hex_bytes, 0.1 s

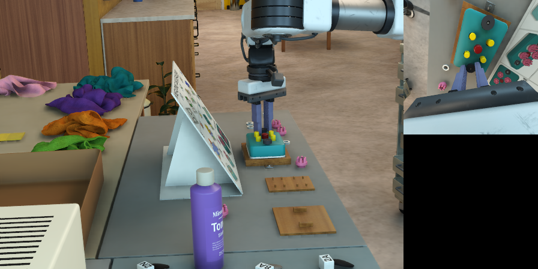R 129 438 1492, 0 100 -1, -84 0 -54, 20. Base. Camera 497, -1 29 96, 100 4 0

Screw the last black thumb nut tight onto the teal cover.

8008008007FF8008CAEB4800800800
